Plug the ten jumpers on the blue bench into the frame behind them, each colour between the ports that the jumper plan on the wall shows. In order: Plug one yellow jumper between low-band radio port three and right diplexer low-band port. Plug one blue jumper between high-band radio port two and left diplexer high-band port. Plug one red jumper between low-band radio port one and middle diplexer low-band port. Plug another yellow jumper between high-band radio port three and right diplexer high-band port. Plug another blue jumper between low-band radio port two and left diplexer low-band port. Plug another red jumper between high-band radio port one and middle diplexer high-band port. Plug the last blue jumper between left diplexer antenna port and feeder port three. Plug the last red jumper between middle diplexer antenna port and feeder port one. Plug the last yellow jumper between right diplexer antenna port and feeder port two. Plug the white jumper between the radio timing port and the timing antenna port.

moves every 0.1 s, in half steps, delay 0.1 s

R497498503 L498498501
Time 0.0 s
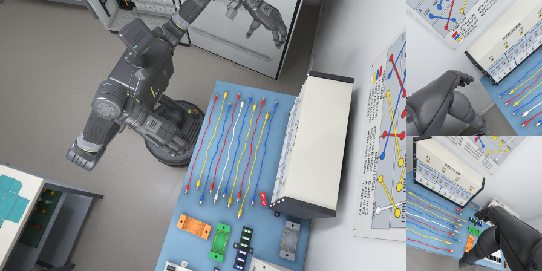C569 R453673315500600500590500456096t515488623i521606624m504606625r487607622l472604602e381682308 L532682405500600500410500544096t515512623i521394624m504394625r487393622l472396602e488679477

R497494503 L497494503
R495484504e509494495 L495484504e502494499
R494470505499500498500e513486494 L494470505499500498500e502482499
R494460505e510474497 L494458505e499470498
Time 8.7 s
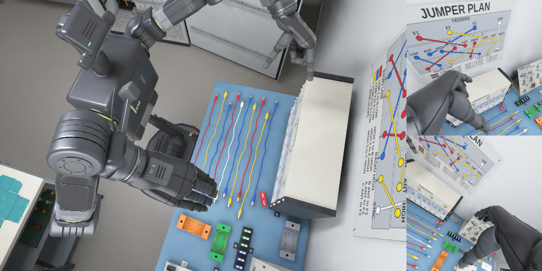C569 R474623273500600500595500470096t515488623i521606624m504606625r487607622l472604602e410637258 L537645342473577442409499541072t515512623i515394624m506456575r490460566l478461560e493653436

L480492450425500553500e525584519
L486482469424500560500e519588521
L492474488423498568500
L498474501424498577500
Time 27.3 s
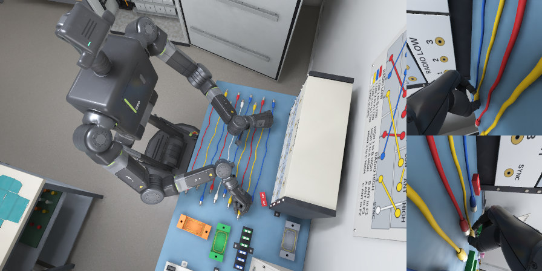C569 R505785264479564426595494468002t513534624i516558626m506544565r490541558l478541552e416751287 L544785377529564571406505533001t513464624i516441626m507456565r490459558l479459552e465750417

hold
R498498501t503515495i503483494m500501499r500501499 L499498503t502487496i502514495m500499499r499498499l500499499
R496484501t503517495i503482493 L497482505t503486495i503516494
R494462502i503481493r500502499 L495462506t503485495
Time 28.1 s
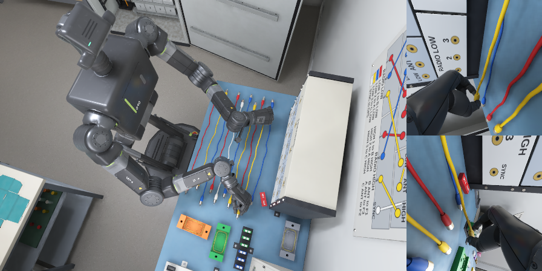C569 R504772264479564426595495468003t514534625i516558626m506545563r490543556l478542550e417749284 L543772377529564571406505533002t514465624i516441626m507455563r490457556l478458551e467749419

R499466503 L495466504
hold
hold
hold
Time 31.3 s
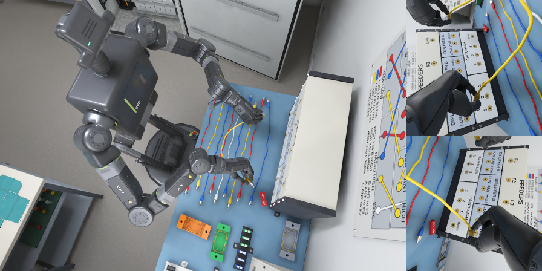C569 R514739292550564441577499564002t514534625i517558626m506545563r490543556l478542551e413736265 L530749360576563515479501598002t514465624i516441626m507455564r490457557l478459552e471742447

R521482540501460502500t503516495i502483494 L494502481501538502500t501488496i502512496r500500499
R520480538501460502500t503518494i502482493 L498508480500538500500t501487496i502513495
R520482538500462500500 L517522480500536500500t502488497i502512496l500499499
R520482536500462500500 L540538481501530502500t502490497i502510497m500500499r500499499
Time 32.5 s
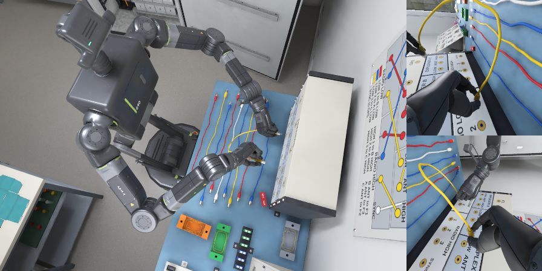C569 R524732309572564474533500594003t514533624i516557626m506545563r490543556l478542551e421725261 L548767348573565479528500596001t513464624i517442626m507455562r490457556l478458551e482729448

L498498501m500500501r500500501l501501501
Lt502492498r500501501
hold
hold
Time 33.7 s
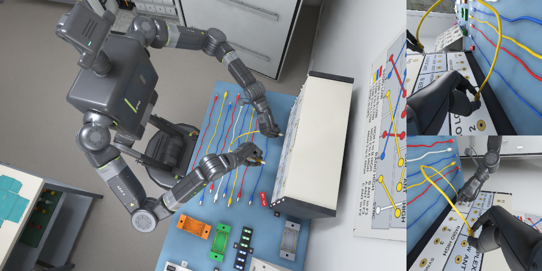C569 R524732309572564474533500594003t514534624i516557626m507545564r490543557l478542552e421725261 L551767347572566478529500596002t514465625i516441626m507455563r490458557l479459552e484727445

L508498498498500492500
L504500501494500481500
L501500502491498471500
L499500504490498469500t501492497i501509497m500500501
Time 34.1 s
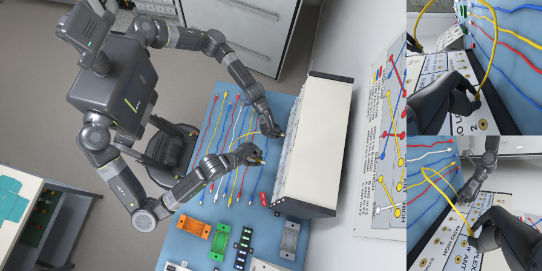C569 R524732309572564474533500594003t514534624i516557626m507545564r490543557l478542552e421725261 L553767347578558476529500596002t515465625i516441626m507455563r490458557l479459552e483729445

L501498502491500471500i500508497
L501498502494500481500
Lt500490497i501509497
Lt501489497i502510497m500500499
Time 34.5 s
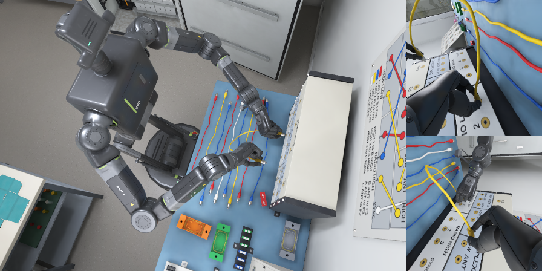C569 R524732309572564474533500594003t514534624i516557626m507545564r490543557l478542552e421726261 L553767347586544474529500596002t514465624i516441625m507455564r490458557l479459552e478735447

Lt501487496i502512496r500499499
Lt501486495i502514495l500499499
L500496500500498500500t502481493i503519493
L503496497500494500500t503471487i505529486m500500501l500500501
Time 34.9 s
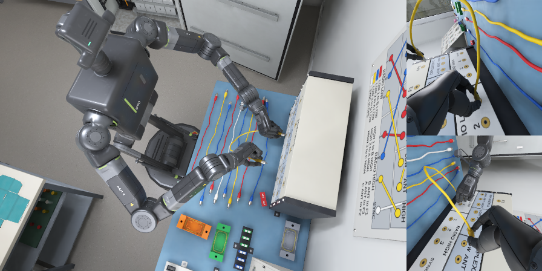C569 R524732309572564474533500594003t514534624i516557626m507545564r490543557l478542552e421725261 L553767347586544474529500596001t514464624i516441625m507455563r490457556l478458551e478736447

L507498496500490500500t504466483i507534482m499500500l500500501
L510500499t504465483
L515498500500496500500m500500499l500500499
L519498500
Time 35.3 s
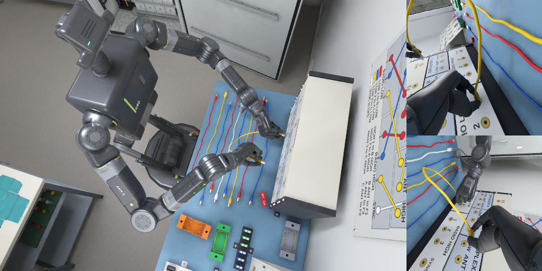C569 R524732309572564474533500594003t514534624i516557626m507545564r490543557l478542552e421725261 L554767346587544478525500597000t514464624i516442625m506455563r490457556l478458551e476738444

L521498500
L525498500
Rt500510498l501499500 L527498500
hold
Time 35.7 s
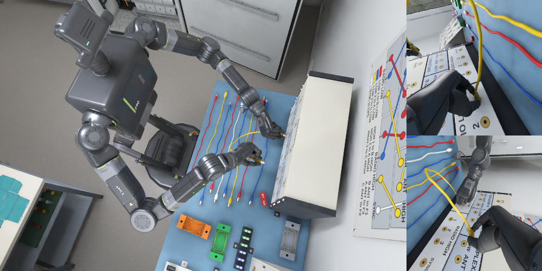C569 R524732309572564474533500594003t514534624i516557626m507545564r490543557l478542552e421725261 L555767346587544478525500597000t514464624i516442625m507455563r490457556l478458551e477737443

hold
hold
hold
L513498502t505468485i506531484
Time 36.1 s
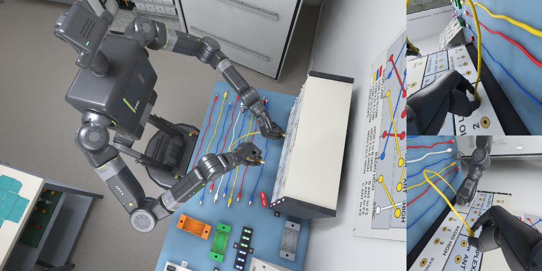C569 R524732309572564474533500594003t513534625i516558626m507545564r490543557l479541552e421725261 L555767346587544478525500597000t514464624i516442625m507455563r490457556l478458551e477737443

R506500500t503510497 L509498503t503477491i504522490
R513506496 L503498503t501492498i501508498
R521514493500502500500 L497498503t500501500i499500500
R534526489500504500500 L496498501t500501500i500499500
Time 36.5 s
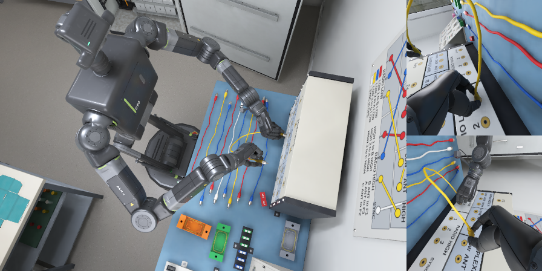C569 R526733308572564474534500594003t514534625i516558626m507545564r490543557l479541552e422725261 L555767346587544478524500597002t514465624i516441626m507455563r490457556l478458551e477738443

R540534487500504500500 L494496502t500501499i500499499
R538534486 L487488504502500506500t500502499i500499499
R528526489i502490497 L475476508503502510500t500506500i499495500m500500502r500501501l500501501
R517514493i501491497 L459460515502504514500t501506501i500494500r500500503
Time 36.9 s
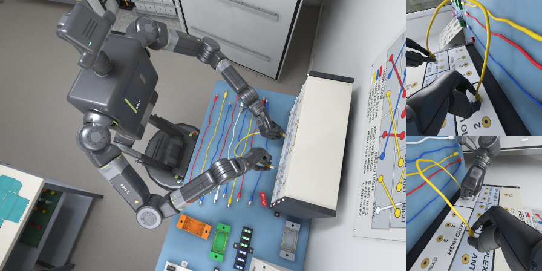C569 R535741305571565473536500593003t514534625i516558626m507545564r490543557l479541552e425727264 L552765347586547478524500597007t514468624i516438625m507455563r490457556l478459551e476738445

R508504498 L445448519504506520500i500497500m500501507r500501505l501502505
Ri501490497 L436438522507506521500m500501504r500501503l501501504
R499498503 L431432528507504521500m500501506r500502506l501502504
L442434541506500519500m499500505l501501504
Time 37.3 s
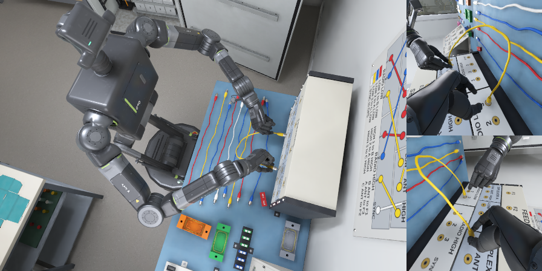C569 R536742304572564473536500593003t514534625i516558626m507545564r490543557l479541552e426727265 L541755350579557477528500596012t515472625i516434625m507456569r490458561l478460555e477734452

L457438556504494513500m499500505r500502503
L475444573502486508500r500500502
L487450584501480504500m500500501l500499501
L493450592500478500500
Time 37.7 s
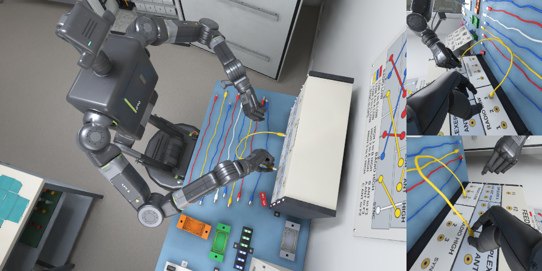C569 R536742304572564473536500593003t514534625i516558626m507545564r490543557l479541552e426727265 L534743363575564484521500598012t515472625i516434625m506457574r490460565l479461559e476728462

L493450592500478500500
L495450590500480500500
L495454583500480500500
L496462566500484500500
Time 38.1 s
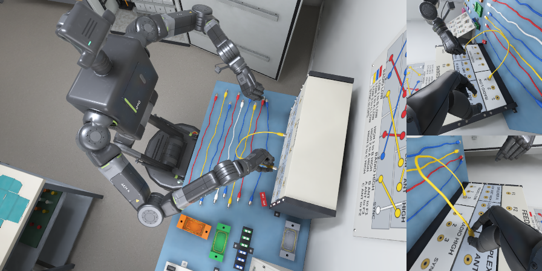C569 R536742304572564473536500593003t514534625i516558626m507545564r490543557l479541552e426727265 L533733383576564495507500600012t515472625i516434625m506457574r490459566l479461559e471721476

L495474545500488500500
L496486522
L498494507
hold
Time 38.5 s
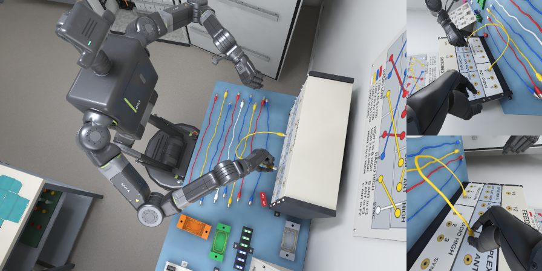C569 R536742305571564473536500593003t514534625i516558626m507545564r490543557l479541552e426727265 L532729392577564500499500600012t515472625i516434625m506457574r490459566l479461559e467716484

hold
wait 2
R495498497
hold
hold
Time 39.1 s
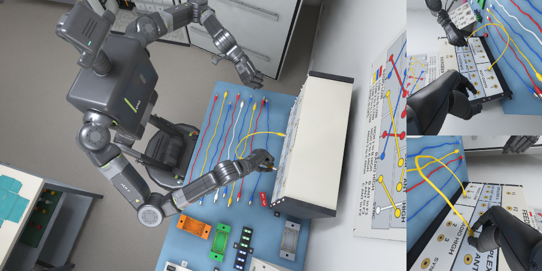C569 R535742304571564473536500593003t514534625i516558626m507545564r490543557l479541552e425727265 L532729392577564500499500600012t515472625i516434625m506457574r490459566l479461559e467716484

hold
R504498499
R510498497500498500500
R513496496
R513496496
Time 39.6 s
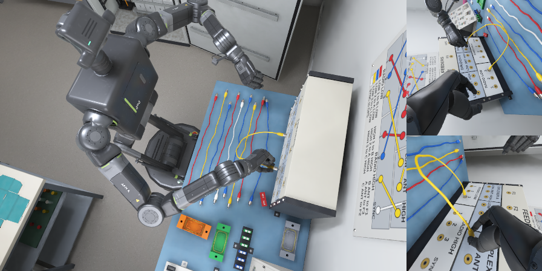C569 R537742304572565473535500594003t514534625i516558626m507545564r490543557l479541552e426727265 L532729392577564500499500600012t515472625i516434625m506457574r490459566l479461559e467716484

R511498496499500498500
R507498496498500494500
R505498494495500483500
R501500496492502473500t501510497i502489497
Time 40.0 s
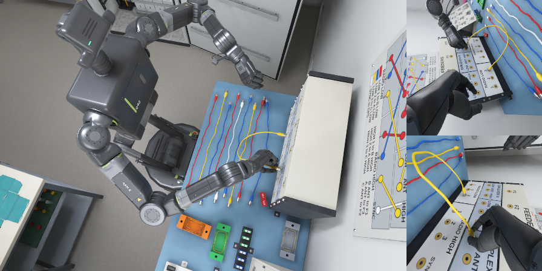C569 R539742304573563473535500594003t514534625i516558626m507545564r490543557l479541552e428726266 L532729392577564500499500600012t515472625i516434625m506457574r490459566l479461559e467716484

R500500494490502469500t500512497i502488496l500501500
R500498494491502471500t500513496i502486495r499500499
R500498494494500481500t501515495i502485494m500500499l500501499
Rt501517494i502484494
